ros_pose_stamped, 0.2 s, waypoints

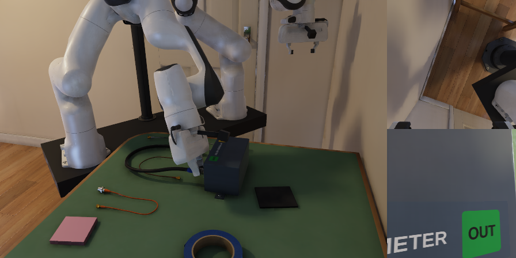R 597 -185 44, 50 -1 -87, 60 -72 35, 19. L 301 536 205, 14 -8 -99, -49 -87 0, 80. Camera 1194 -554 495, -77 47 -43, 53 84 -4
right_pose: {position: {x: 0.5966, y: -0.1847, z: 0.0440}, orientation: {x: 0.897, y: 0.360, z: 0.238, w: 0.099}}
right_gripper: {position: 0.0193}
left_pose: {position: {x: 0.3006, y: 0.5363, z: 0.2055}, orientation: {x: 0.964, y: -0.253, z: 0.076, w: 0.021}}
left_gripper: {position: 0.0800}

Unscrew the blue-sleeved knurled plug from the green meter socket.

right_pose: {position: {x: 0.5951, y: -0.1859, z: 0.0445}, orientation: {x: 0.881, y: 0.367, z: 0.255, w: 0.155}}
right_gripper: {position: 0.0343}
left_pose: {position: {x: 0.3005, y: 0.5365, z: 0.2055}, orientation: {x: 0.964, y: -0.253, z: 0.077, w: 0.021}}
